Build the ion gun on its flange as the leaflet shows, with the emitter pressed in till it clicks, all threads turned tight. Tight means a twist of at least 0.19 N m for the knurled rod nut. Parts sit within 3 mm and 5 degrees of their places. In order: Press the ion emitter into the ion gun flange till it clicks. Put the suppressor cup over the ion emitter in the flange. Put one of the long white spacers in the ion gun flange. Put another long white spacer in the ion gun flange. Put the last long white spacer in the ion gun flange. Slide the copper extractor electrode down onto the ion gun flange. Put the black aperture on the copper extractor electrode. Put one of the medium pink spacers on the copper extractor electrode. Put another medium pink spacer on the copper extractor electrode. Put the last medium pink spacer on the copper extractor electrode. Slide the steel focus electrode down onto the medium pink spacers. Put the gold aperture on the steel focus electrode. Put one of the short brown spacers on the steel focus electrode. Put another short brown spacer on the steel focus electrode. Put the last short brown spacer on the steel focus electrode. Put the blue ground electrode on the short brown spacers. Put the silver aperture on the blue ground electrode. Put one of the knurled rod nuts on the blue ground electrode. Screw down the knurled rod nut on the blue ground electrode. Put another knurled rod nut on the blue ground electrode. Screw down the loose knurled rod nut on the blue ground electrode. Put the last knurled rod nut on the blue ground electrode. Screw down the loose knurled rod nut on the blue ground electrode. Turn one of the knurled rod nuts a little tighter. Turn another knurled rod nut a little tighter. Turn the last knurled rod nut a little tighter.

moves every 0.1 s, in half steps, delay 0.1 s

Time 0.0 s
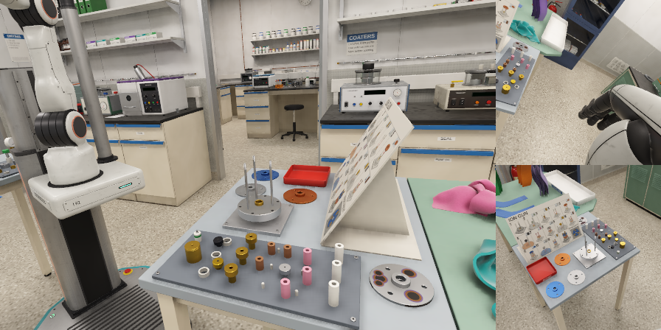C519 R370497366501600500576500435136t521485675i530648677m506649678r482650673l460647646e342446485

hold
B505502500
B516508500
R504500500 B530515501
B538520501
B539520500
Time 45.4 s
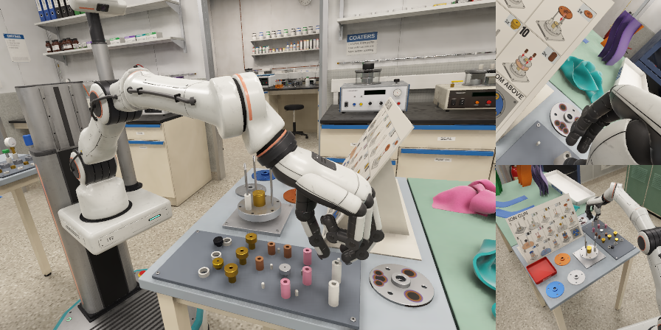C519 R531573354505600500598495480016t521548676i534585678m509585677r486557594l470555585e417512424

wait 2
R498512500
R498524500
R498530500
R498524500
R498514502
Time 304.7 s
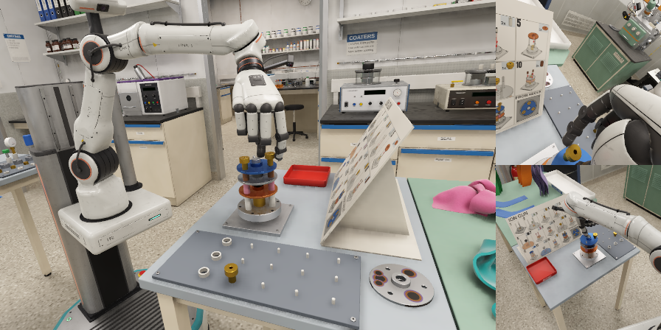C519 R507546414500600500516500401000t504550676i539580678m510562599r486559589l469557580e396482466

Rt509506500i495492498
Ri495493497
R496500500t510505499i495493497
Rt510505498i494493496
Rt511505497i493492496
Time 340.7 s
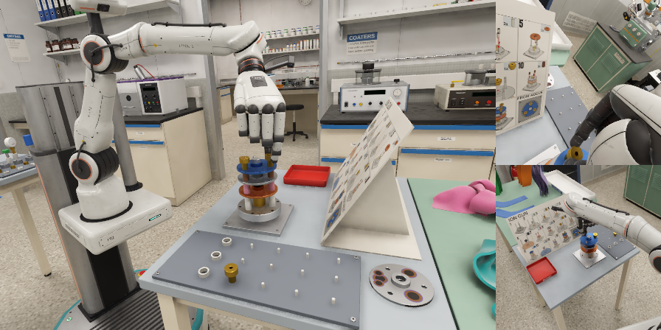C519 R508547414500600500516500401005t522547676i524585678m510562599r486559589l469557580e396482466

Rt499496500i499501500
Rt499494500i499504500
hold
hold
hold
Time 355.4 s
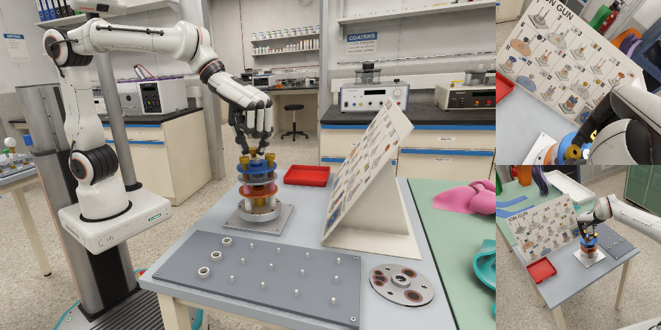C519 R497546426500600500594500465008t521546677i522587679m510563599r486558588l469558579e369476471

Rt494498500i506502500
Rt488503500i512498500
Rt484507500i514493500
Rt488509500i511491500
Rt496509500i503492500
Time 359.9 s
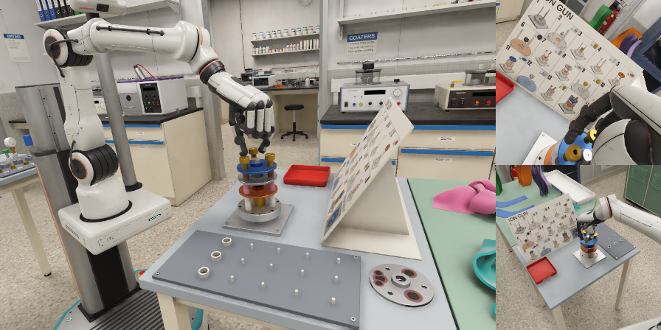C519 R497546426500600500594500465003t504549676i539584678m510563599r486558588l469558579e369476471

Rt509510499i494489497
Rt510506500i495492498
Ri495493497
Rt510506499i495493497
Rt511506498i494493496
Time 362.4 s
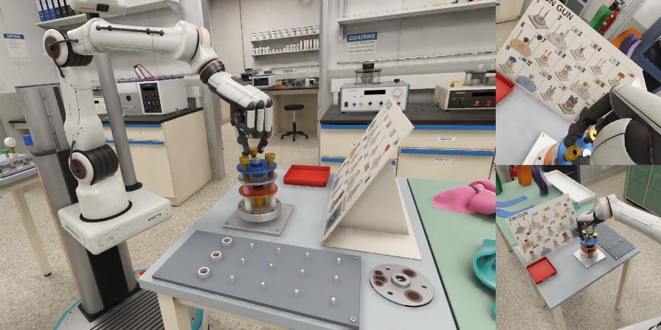C519 R497546426500600500594500465000t508553677i536580679m510563599r486558588l469558579e369476471

Rt512507498i494492497
Rt512508497i494492496
Rt512509497i495491497
Ri495490497
Rt504500500i496500500
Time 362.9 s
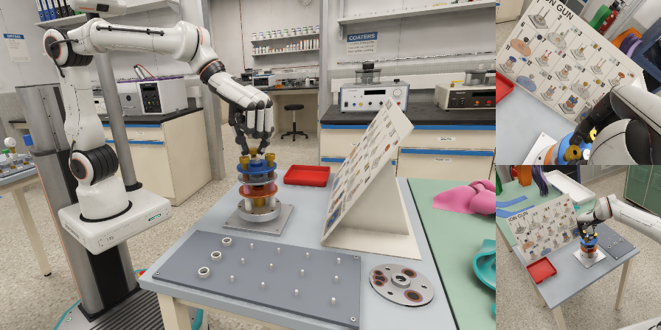C519 R497547426500600500594500465006t517547677i526586679m510563599r486558588l469558579e369476471

Rt502497499i498502499
Rt501496499i500504499
Rt499497500i503503500
Rt492500500i509500500
Rt486505500i514496500
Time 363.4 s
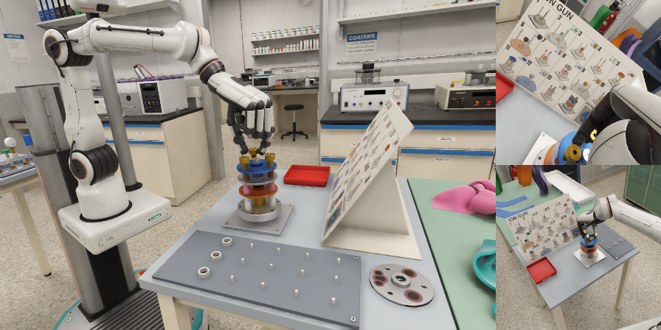C519 R497546426500600500593500465013t520542676i523590678m510563599r486558588l469558579e369476471

Rt485508500i514492500
Rt491509500i508492500
Rt500509500i501491499
Rt507511499i495489497
Rt509510499i494489497
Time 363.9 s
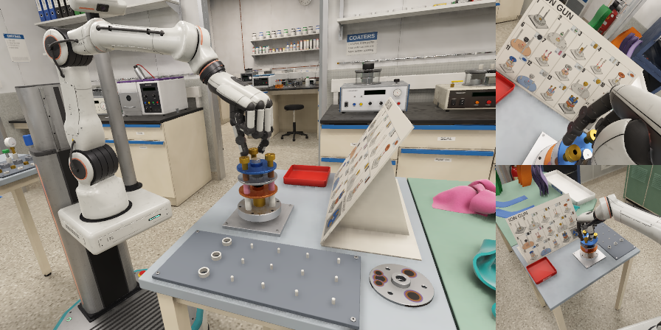C519 R497546426500600500594500465000t504552676i539581678m510563599r486558588l469558579e369476471

Rt510506499i495492497
Ri495492497
Rt511506499i495493497
Rt512506498i494493497
Rt512507497i493492496
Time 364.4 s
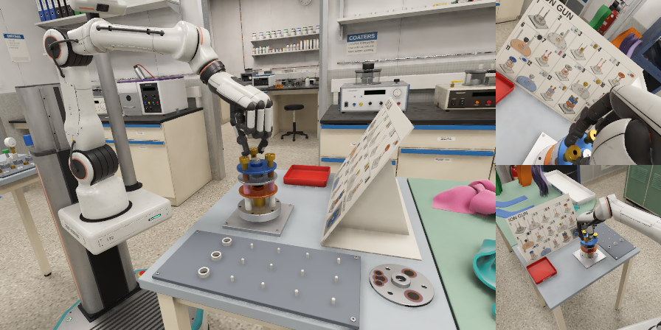C519 R497546426500600500594500465000t508551677i535582679m510563599r486558588l469558579e369476471

Rt512508497i493491496
Rt511509497i494490496
Rt509510497i495489497
Rt508511497
Rt501498500i498501500
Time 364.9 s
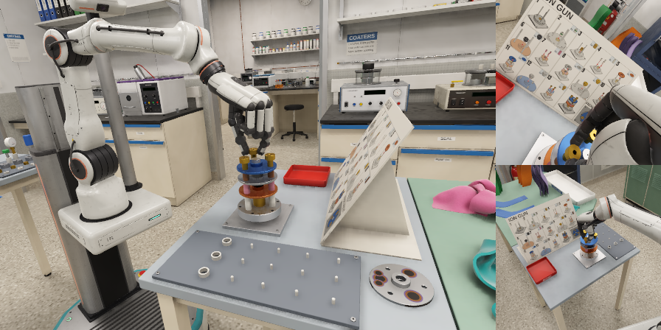C519 R497547425500600500594500465007t520547677i524586679m510563599r486558588l469558579e369476471

Rt500495499i500504499
Rt498495499i501504499
Rt493498500i506502500
Rt487503500i512498500
Rt485507500i515494500
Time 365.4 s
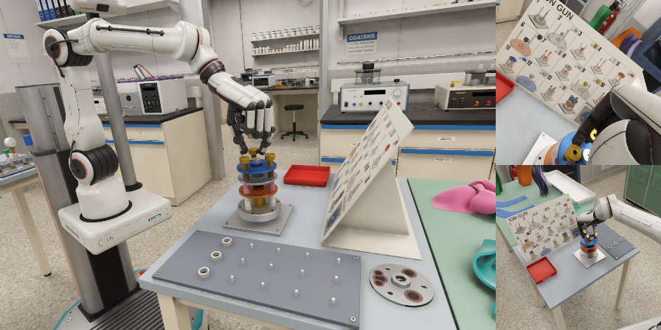C519 R497546426500600500593500465013t519542676i524590678m510563599r486558588l469558579e369476471

Rt489509500i511492500
Rt497509500i504492500
Rt505510499i497490498
Rt509511499i494488497
Rt509506500i495492498
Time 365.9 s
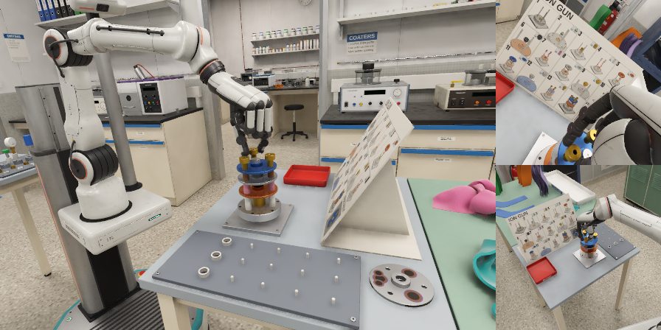C519 R497546426500600500594500465000t505554676i538580678m510563599r486558588l469558579e369476471

Rt509505500i495493498
Rt510505499
Rt511505498i495493496
Rt512506497i494493496
Rt512507497i493493496
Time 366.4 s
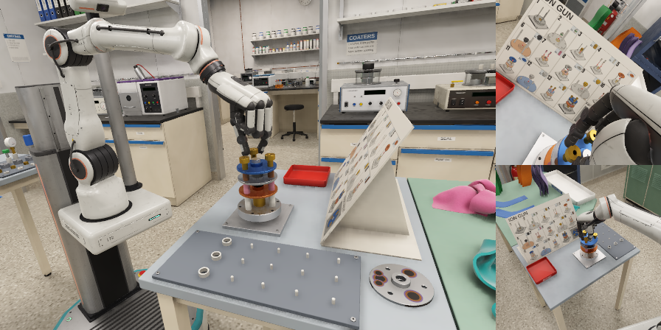C519 R497546426500600500594500465000t509551677i534581679m510563599r486558588l469558579e369476471

Rt512508497i493492496
Rt511510497i494490496
Rt510511497i496489497
Rt504500500i497500500
Rt502497500i499503500
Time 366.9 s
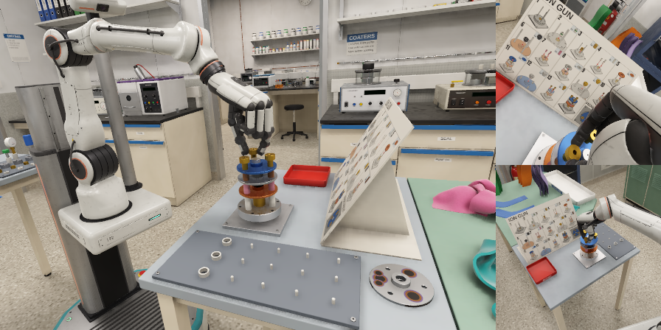C519 R497547425500600500594500465007t519546677i522587678m510563599r486558588l469558579e369476471

Rt501496500i501503500
Rt497497500i504502500
Rt490500500i510499500
Rt485505500i514495500
Rt486509500i513492500
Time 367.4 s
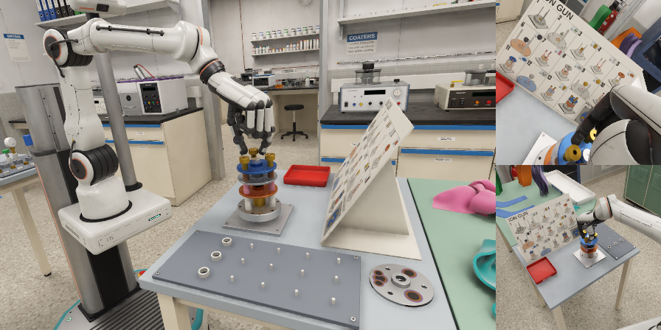C519 R497546426500600500593500465013t516542677i527590679m510563599r486558588l469558579e369476471

Rt493509499i507492499
Rt502510499i499491498
Rt508511499i495489497
Rt509510499i494489497
Rt509506500i495492498
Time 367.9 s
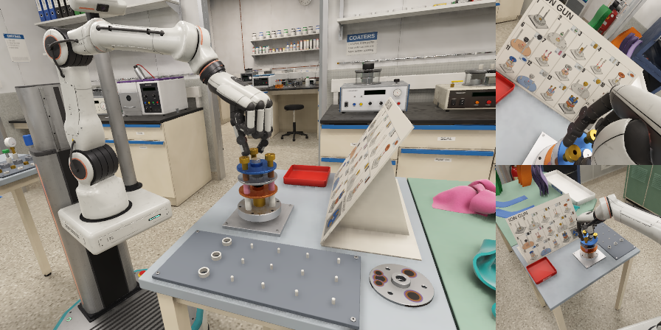C519 R497546426500600500593500465000t505554676i538580678m510563599r486558588l469558579e369476471

Rt510505499i495493497
Rt511506499i495493497
Rt511506498i494493497
Rt511507497i493492496
Rt511508497i493491496
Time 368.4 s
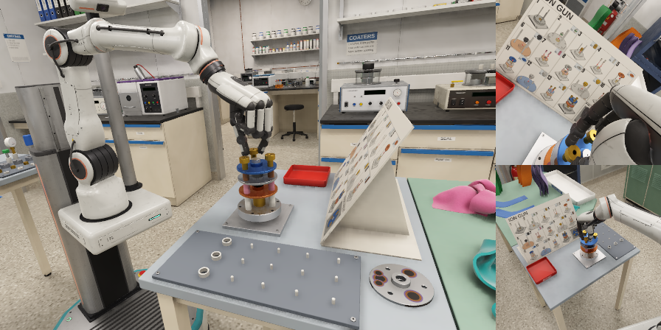C519 R497546426500600500594500465002t511550677i533583679m510563599r486558588l469558579e369476471

Rt511509496i495490496
Rt510510497i496490497
hold
Rt502498500i498502500
Rt501495500i500505500
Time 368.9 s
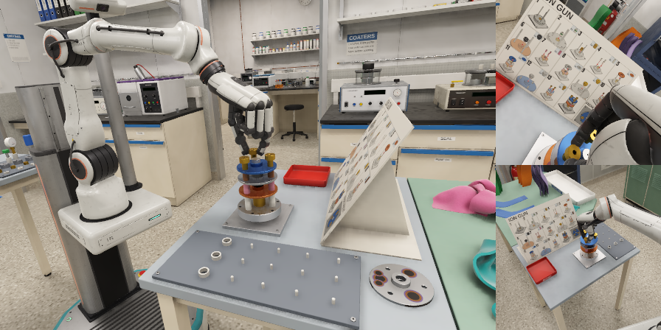C519 R497547425500600500594500465007t521547677i522586679m510563599r486558588l469558579e369476471

Rt499495500i502504500
Rt492498500i507501500
Rt486504500i513497500
Rt484508500i514493500
Rt490509499i510492499
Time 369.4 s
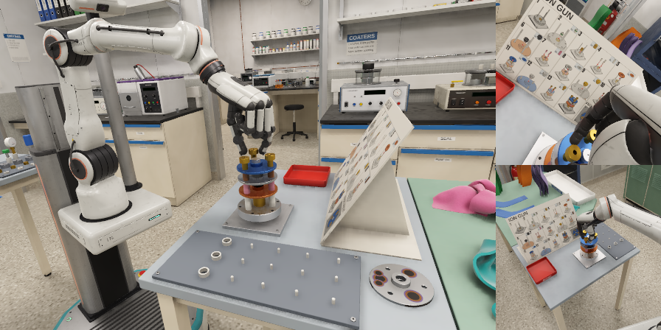C519 R497546426500600500594500465012t513543677i530589679m510563599r486558588l469558579e369476471

Rt499509499i502491499
Rt506510499i496490498
Rt509511499i494489497
Rt509506500i495492498
Rt509505499i495493497
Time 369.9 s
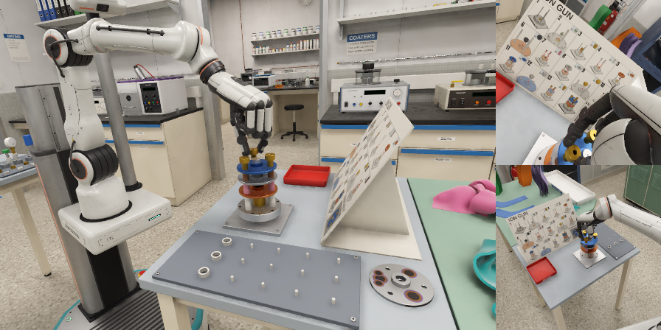C519 R497546426500600500593500464000t506554676i537579678m510563599r486558588l469558579e369476471

Rt510505499i495493497
Rt511505498i494493496
Rt512506498i494493497
Rt513507498i494492497
Rt512509497i494491496
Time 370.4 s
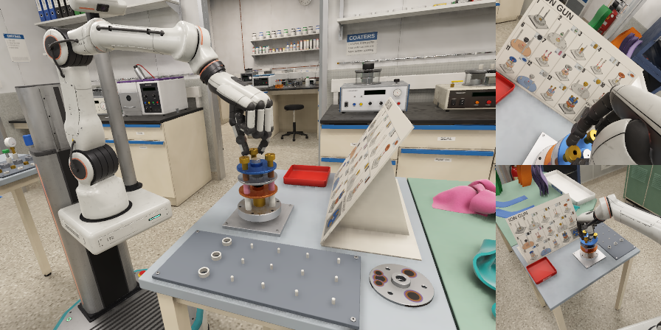C519 R497546426500600500594500465003t511549676i531584679m510563599r486558588l469558579e369476471

Rt512510497i495490496
Ri497489496
Rt503499500i497500500
Rt501496500i499503500
Rt499495500i500504500
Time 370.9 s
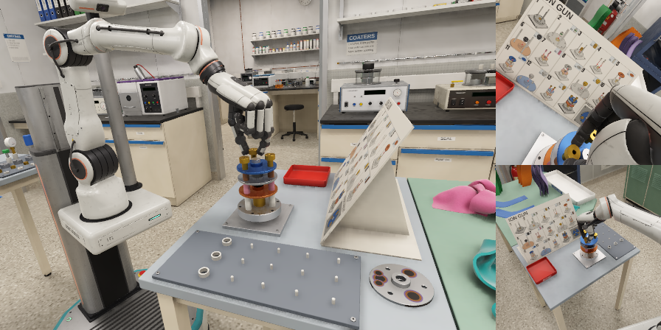C519 R497547425500600500594500465008t521546677i522587679m510563599r486558588l469558579e369476471

Rt495497499i505502499
R498500500t488502500i511498500
Rt485507500i515494500
Rt487509500i513492500
Rt495509499i505492499
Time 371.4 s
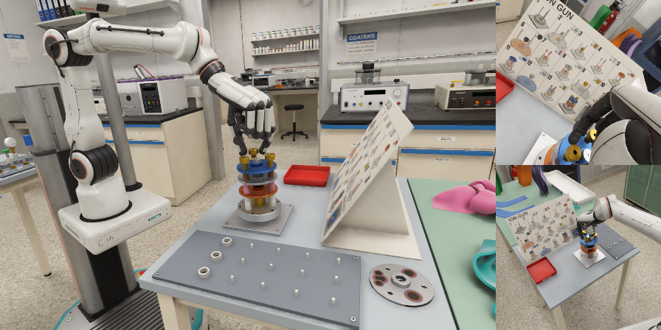C519 R497547426500600500594500465010t509545677i534588679m510563599r486558588l469558579e369476471

Rt503510499i497491498
Rt509511499i494489498
Rt510506500i495492498
Ri496493498
Rt510505499i496493497
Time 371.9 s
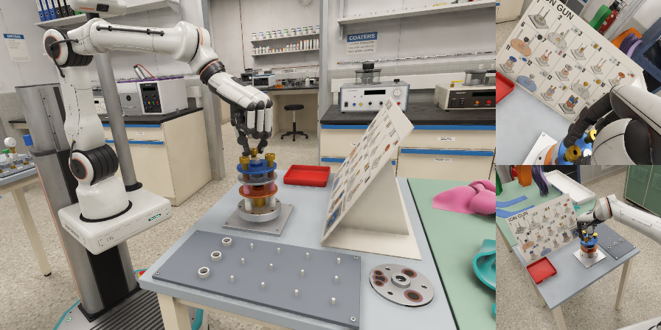C519 R497547426500600500594500465000t506554677i536579679m510563599r486558588l469558579e369476471

Rt510506498i495493497
Rt511506498i494493497
Rt511507497i493493496
Rt511508497i493492496
Rt511509497i494491497
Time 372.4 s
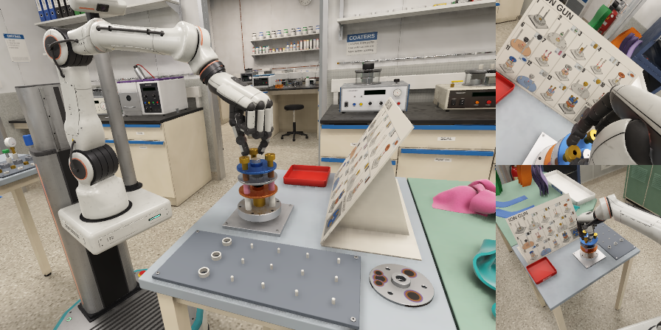C519 R498547426500600500594500465003t513549677i530584679m510563599r486558588l469558579e369476471

Rt510510497i496490497
Rt504499500i497500500
Rt502497500i499502500
Rt501496500i500504500
Rt498497499i503503499
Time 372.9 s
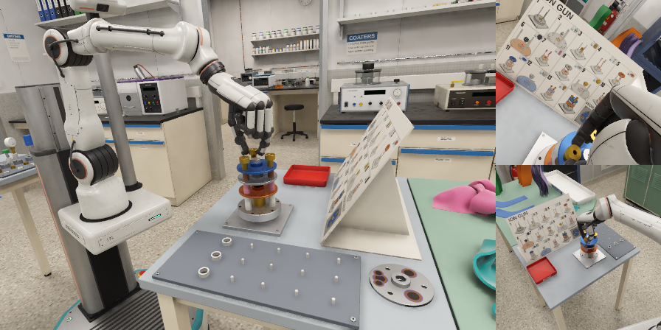C519 R497547426500600500594500465009t520545677i522588679m510563599r486558588l469558579e369476471

Rt491500500i508501500
Rt485504500i513496500
Rt485508500i514492500
Rt492509499i509492499
Rt501510500i501491499
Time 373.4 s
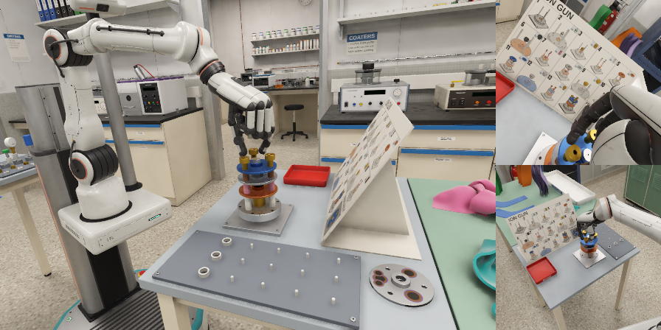C519 R497547426500600500594500465007t506546677i536586679m510563599r486558588l469558579e369476471

Rt507511499i495490498
Rt509510499i494489497
Rt509506500i495492498
Rt510505499i496493497
Rt511505499i495493497
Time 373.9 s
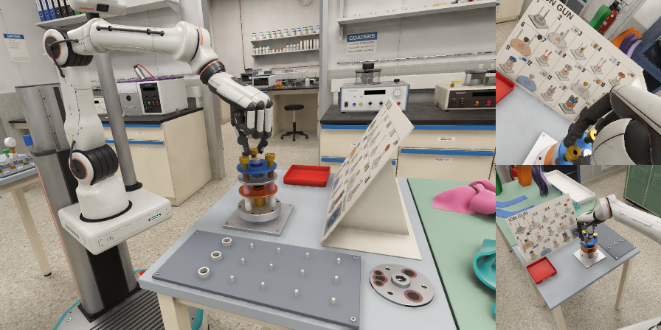C519 R497547426500600500593500464000t506554677i536580679m510563599r486558588l469558579e369476471

Rt512505498i494493497
Rt512506498i493493497
Rt513508497i493492496
Rt513509497i494491496
Ri495490496
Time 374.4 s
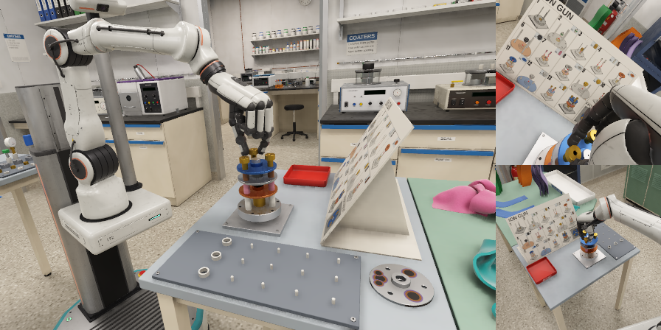C519 R498547426500600500594500465005t513548677i529585679m510563599r486558588l469558579e369476471

Rt509512497
Rt502499500i498501500
Rt500495500i500504500
Rt498495500i501504500
Rt493498499i506501499
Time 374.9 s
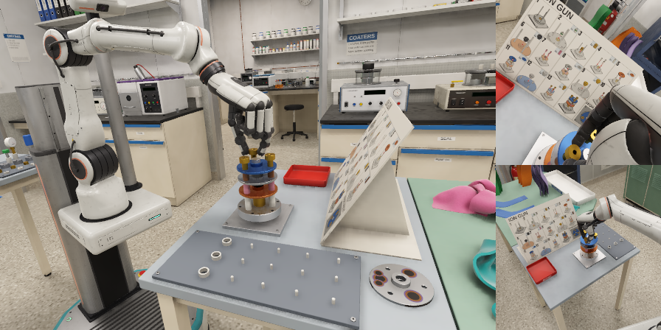C519 R497547426500600500593500465010t521545677i522588679m510563599r486558588l469558579e369476471

Rt487503500i512497500
Rt485507500i515493500
Rt489509500i511492500
Rt496509499i503492499
Rt505510499i497491498
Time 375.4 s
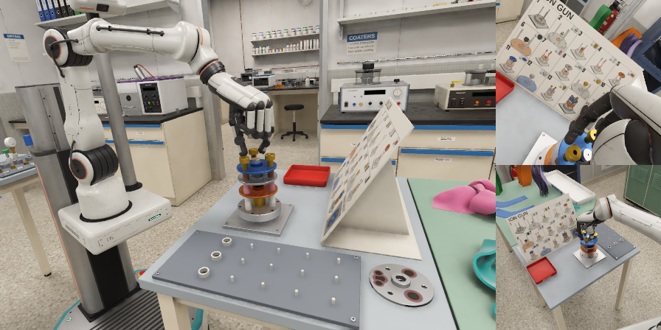C519 R497547426500600500594500465004t505548677i539584678m510563599r486558588l469558579e369476471

Rt509511499i494489498
Rt509506500i495492498
Rt509505500i495493498
Rt510505499i496494497
Rt511506498i495493497
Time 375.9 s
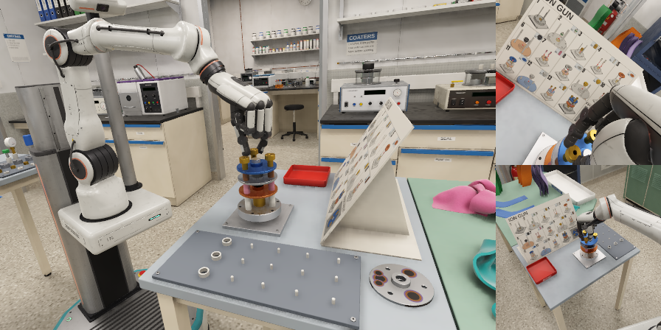C519 R497547426500600500594500465000t507553677i535580679m510563599r486558588l469558579e369476471

Rt511506497i494493496
Rt512507497i493492496
Rt512508497i494492496
Rt511510497i495490497
Rt510511497i497490497
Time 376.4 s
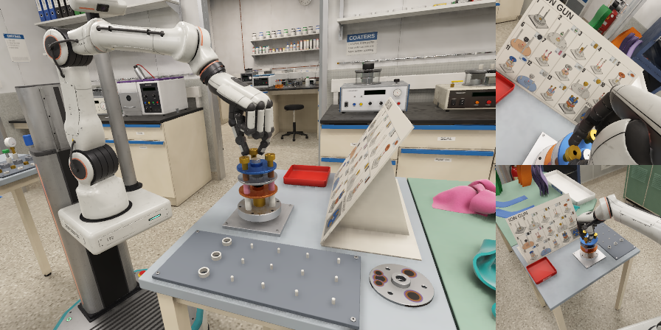C519 R498547426500600500594500465005t515548676i527585678m510563599r486558588l469558579e369476471

Rt504499500i497500500
Rt502497500i498503500
Rt501496499i500504499
Rt497497499i504503499
Rt490500500i510500500
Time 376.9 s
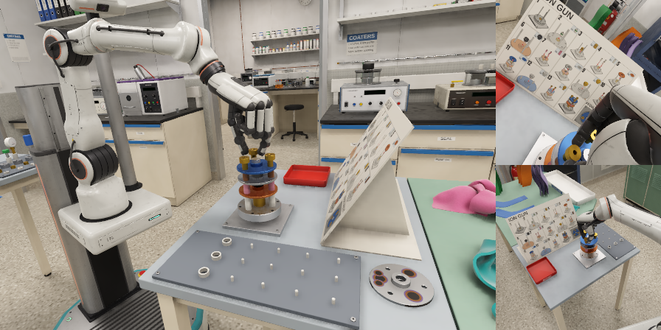C519 R497547426500600500593500465011t521544676i522589678m510563599r486558588l469558579e369476471

Rt485505500i514495500
Rt485509500i513492500
Rt493509500i507492500
Rt502510500i499491499
Rt508511499i494489498
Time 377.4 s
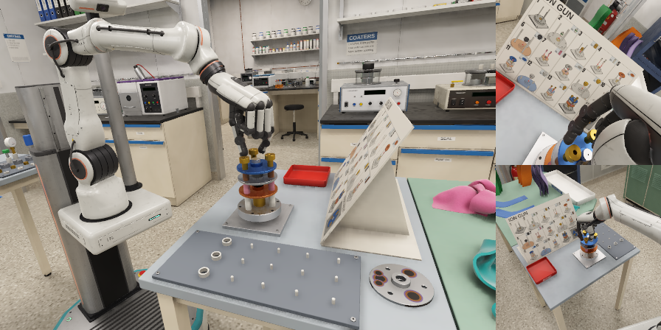C519 R497547426500600500594500465002t503550676i540583678m510563599r486558588l469558579e369476471

Rt509510499i494489497
Rt509506499i495492497
Rt510505499i496493497
Rt511505499i495493497
Rt512506498i494493497
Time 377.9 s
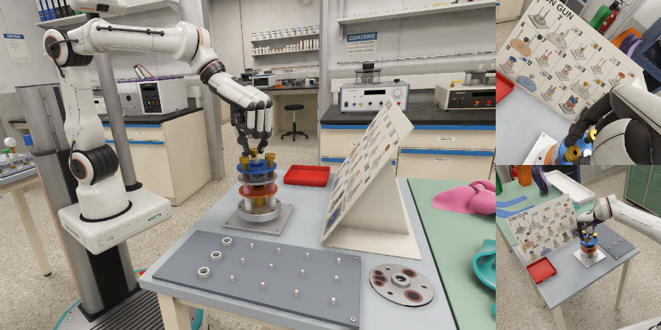C519 R498547426500600500593500465000t507553676i535581679m510563599r486558588l469558579e369476471

Rt513507498i493493497
Rt513508497i493492496
Rt513510497i494490496
Rt510511496i496489496
Rt507511497
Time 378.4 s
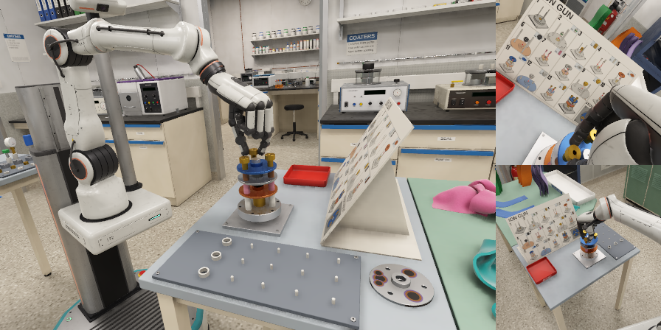C519 R497547426500600500594500465006t518547677i525586679m510563599r486558588l469558579e369476471

Rt501498500i499502500
Rt500495500i500504500
Rt498495500i502504500
Rt492498500i507501500
Rt486504500i512497500
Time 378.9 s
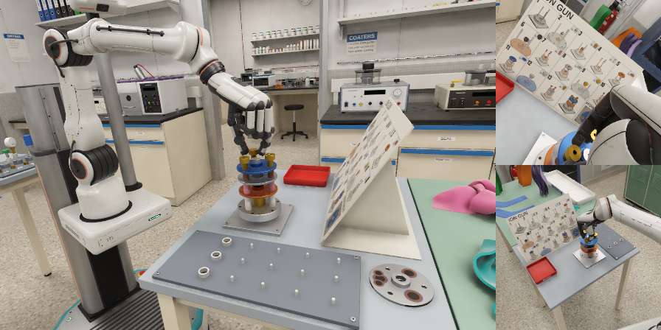C519 R497547426500600500593500465013t521543677i523590678m510563599r486558588l469558579e369476471

Rt484508500i514493500
Rt490509499i510492499
Rt499509499i503491499
Rt506510499i496490498
Rt509511499i494489497
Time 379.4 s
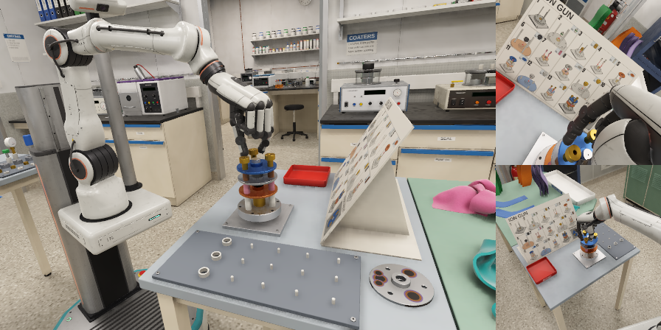C519 R497547426500600500594500465000t504552676i539581678m510563599r486558588l469558579e369476471

Rt509506500i495493498
hold
Rt510505499i495494497
Rt511505498i494493497
Rt512506497i493493496
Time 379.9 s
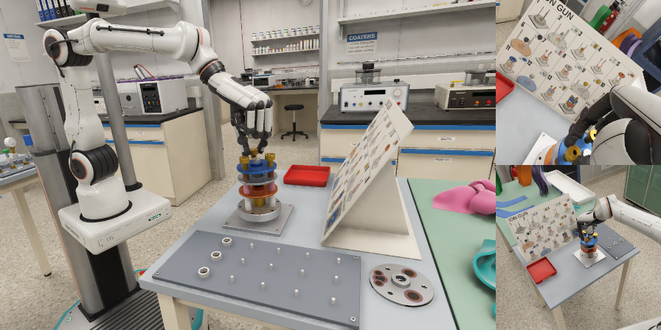C519 R497547426500600500594500465000t508553677i535581679m510563599r486558588l469558579e369476471

Rt512507497i493492496
Rt512509497i494491496
Rt511510497i496490497
Rt509511497i497489497
Rt504499500i498501500
